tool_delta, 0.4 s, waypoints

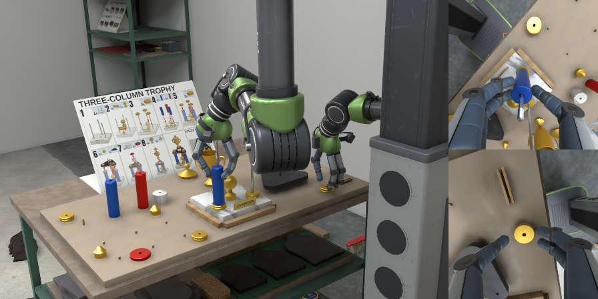R 264 587 1431, 0 100 -1, 42 -1 -91, 45, tips 0 -32 145, 12 31 146, -12 31 147. L -39 493 1283, 1 100 -1, -97 1 26, 25, tips 0 21 145, 12 -22 147, -12 -21 146. Base. Camera 638, -1 32 95, 100 4 0

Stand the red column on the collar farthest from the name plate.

R500500500500500500501t500500500i500500500m500500500 L500500500500500500512t500507500i500494500m500494500 B500500500
